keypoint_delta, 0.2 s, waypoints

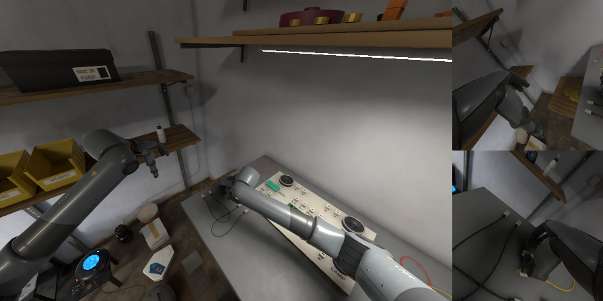R 2 604 465, 0 100 0, -61 0 79, 1, tips 17 33 108, 25 55 109, 6 45 66, -13 42 59. L -260 389 452, 17 97 15, -1 15 -99, 92, tips 17 8 123, 28 -100 125, 6 -101 125, -13 -41 67. Base. Head 0 36. Camera 1470, 0 59 81, 100 0 0

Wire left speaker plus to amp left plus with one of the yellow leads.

R501482497493501506498500499t501503498i500497498m500500500r500499500 L500500500500497519500503481t500490500i499512500m500512500r500501501 B500500500
